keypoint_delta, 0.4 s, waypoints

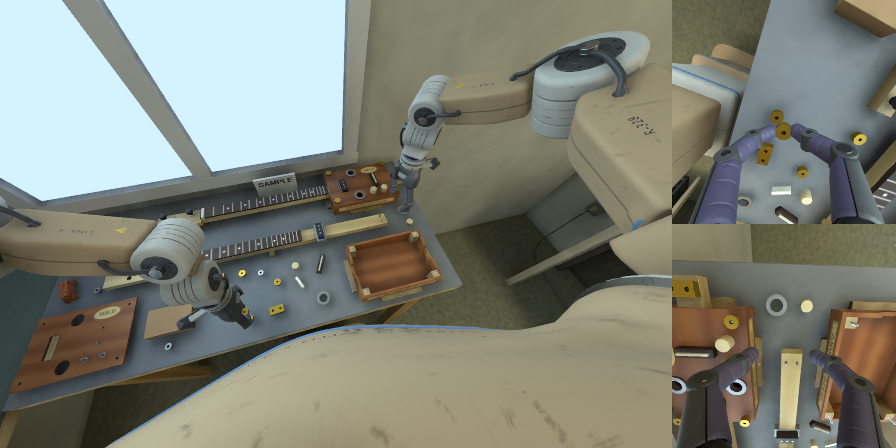R 191 543 437, 0 100 0, 24 0 -97, 58, tips 0 -37 146, 0 37 146. L -232 595 117, 0 100 0, -63 0 78, 13, tips 0 15 146, 0 -15 146. Base. Head -14 57. Camera 646, 0 84 54, 100 0 0

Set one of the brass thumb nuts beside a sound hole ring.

R501500500t500500500i500500500 L608503509508500489491499510t500490496i500515494 B500500500 E500500
